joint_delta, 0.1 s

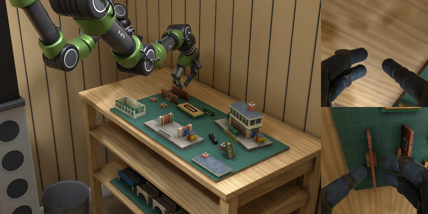R joints -29 41 52 -11 -58 -145, 673 118 77, -9 17 -98, -100 -1 9, 18, tips 0 -18 145, 12 17 147, -12 17 147. L joints 21 20 88 42 -105 101, 575 338 93, 0 0 -100, 34 -94 0, 18, tips 0 18 145, 12 -17 147, -12 -17 147. Torso joints 702. Base. Camera -471 -1318 862, 53 73 -44, 81 -59 -1

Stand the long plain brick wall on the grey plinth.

R500502469496532502501t500499500i500500500m500500500 L500500499500501499499t500499500i500500500m500500500 B500500500
